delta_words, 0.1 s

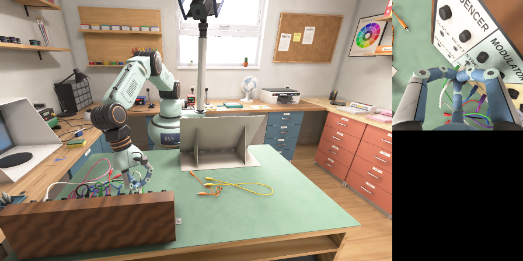R -186 399 480, 26 97 -4, -88 22 -42, 2, tips 0 -10 133, 5 3 130, -10 6 132. Base. Camera 1339, 0 38 93, 100 -1 0

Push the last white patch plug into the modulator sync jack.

R up 2 away 5 tipaway 0 close 2t500506497i499499499m507496496 B500500500
